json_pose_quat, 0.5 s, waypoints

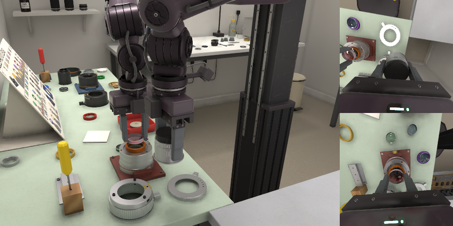R 407 103 104, 0 0 -100, -100 1 0, 42. L 389 277 157, 0 0 -100, -6 100 0, 58. Base. Camera 611 774 471, -38 -84 -40, -91 41 1
{"right": {"position": [0.407, 0.103, 0.104], "rotation": [0.000, -0.704, 0.710, -0.001], "gripper": 0.042}, "left": {"position": [0.389, 0.277, 0.157], "rotation": [0.001, -0.029, 1.000, 0.000], "gripper": 0.058}, "base": [0.000, 0.000, 0.000]}

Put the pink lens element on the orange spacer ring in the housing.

{"right": {"position": [0.407, 0.103, 0.089], "gripper": 0.034}, "left": {"gripper": 0.040}}
